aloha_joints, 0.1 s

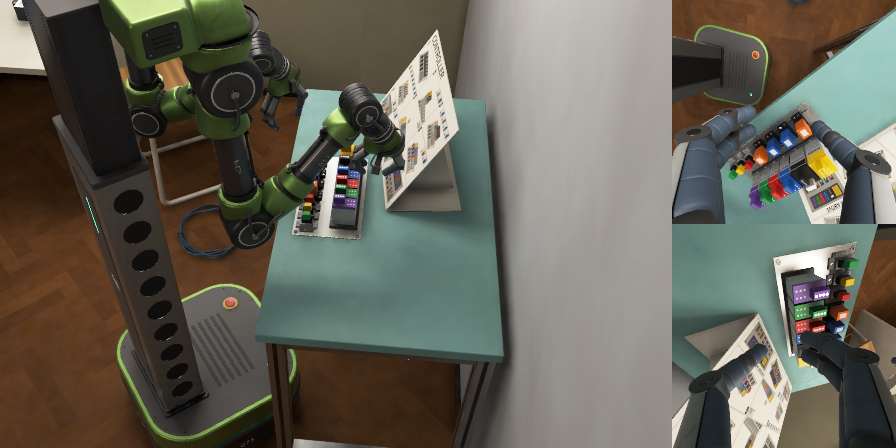R joints 9 -4 140 -5 -103 -143, 421 -235 179, 6 32 -94, -75 64 17, 37, tips 0 -28 146, 12 26 147, -12 26 147. L joints -38 -9 140 -28 -99 -146, 358 69 153, 0 0 -100, 99 14 0, 61, tips 0 39 146, 12 -39 147, -12 -39 147. Torso joints 637. Base. Camera -328 -1217 1303, 37 57 -73, 84 -54 1
[-0.666, -0.160, 2.438, -0.489, -1.731, -2.552, 0.48, 0.000, 0.039, 0.146, 0.012, -0.039, 0.147, -0.012, -0.039, 0.147, 0.150, -0.071, 2.446, -0.087, -1.791, -2.495, 0.29, 0.000, -0.028, 0.146, 0.012, 0.026, 0.147, -0.012, 0.026, 0.147, 0.637, 0.000, 0.000, 0.000]

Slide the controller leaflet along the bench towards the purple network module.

[-0.667, -0.161, 2.439, -0.490, -1.731, -2.551, 0.48, 0.000, 0.039, 0.145, 0.012, -0.038, 0.147, -0.012, -0.039, 0.147, 0.429, -0.068, 2.326, 0.320, -1.668, -2.382, 0.29, 0.000, -0.027, 0.146, 0.012, 0.026, 0.147, -0.012, 0.027, 0.147, 0.637, 0.000, 0.000, 0.000]
